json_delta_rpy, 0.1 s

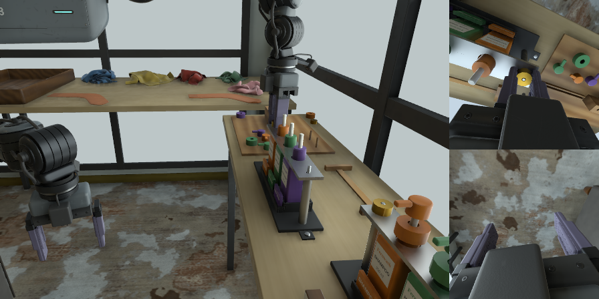R 391 24 751, 0 0 -100, 0 -100 0, 94. L 316 515 929, 0 0 -100, -99 11 0, 23. Base. Camera 938 128 1163, -85 34 -40, 37 93 1

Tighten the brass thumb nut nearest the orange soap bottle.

{"left": {"position": {"x": 0.3, "y": 0.2, "z": -0.2}, "rotation": {"roll": 0.2, "pitch": -0.2, "yaw": -12.8}, "grip": 0.16}}
